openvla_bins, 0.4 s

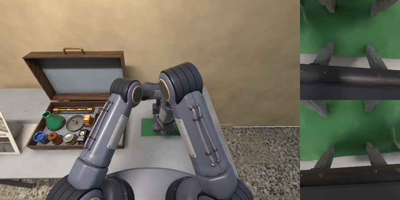R 73 189 836, 0 44 90, 100 0 0, 67. L 71 126 884, 0 77 64, -100 1 -1, 69. Base. Head 0 52. Camera 800, 0 -62 -79

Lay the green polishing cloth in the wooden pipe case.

128 129 130 128 128 128 155 128 132 131 128 128 128 160 128 128 128 128 128
